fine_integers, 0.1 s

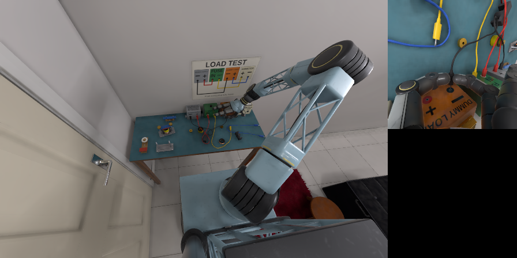R 643 -157 837, -1 55 -83, 1 83 55, 4, tips 0 -17 158, 30 123 158, 0 11 160, -30 126 156. Camera 12 195 1665, 55 -8 -83, -15 -99 0
64331,-15740,83745,-176,-29978,-9028,436,0,-1695,15798,3034,12341,15821,0,1070,15985,-3034,12608,15563

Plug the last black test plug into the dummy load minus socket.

64745,-15753,83701,-175,-29985,-9031,0,0,-207,14850,3034,12560,15665,0,-1187,14488,-3034,12631,15541
